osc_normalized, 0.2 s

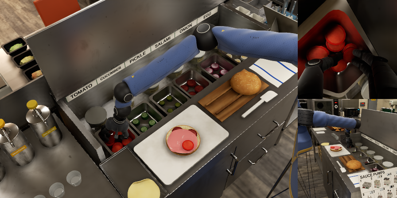R 969 22 37, 32 8 -94, 90 28 33, 27, tips 0 -26 176, 15 25 178, -15 24 177. Base. Camera 379 702 1369, 30 -57 -77, -92 -39 -7

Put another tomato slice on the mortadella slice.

[0.023, 0.011, -0.003, 0.034, -0.099, -0.001, 0.75, 0.000, 0.009, 0.002, 0.000, -0.014, 0.000, 0.000, -0.009, 0.002, 0.000, 0.000, 0.000]
